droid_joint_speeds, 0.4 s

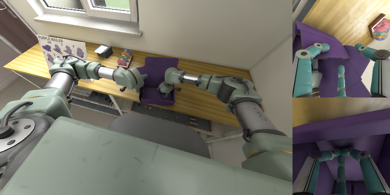R joints 72 11 -102 76 92 -75 -58, 528 1 13, 11 10 -99, -87 49 -4, 0, tips 0 -9 142, 5 3 142, -7 4 143. L joints 68 40 -90 132 74 -121 27, 480 178 157, 58 11 -80, 14 96 24, 71, tips 0 45 147, 36 -20 146, -39 -22 146. Torso joints 420. Base. Head 15 59. Camera 88 18 660, 49 13 -86, 26 -97 0

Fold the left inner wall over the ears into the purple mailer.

[0.00, 0.00, 0.00, 0.00, 0.00, 0.00, 0.00, 1.00, 0.000, 0.000, 0.000, 0.000, 0.000, 0.000, 0.000, 0.000, 0.000, -0.09, 0.02, 0.22, -0.18, 0.01, 0.43, -0.10, 0.48, 0.000, 0.000, 0.000, 0.005, -0.005, 0.000, 0.000, 0.000, 0.000, 0.000, 0.000, 0.000, 0.000, 0.00, 0.00]
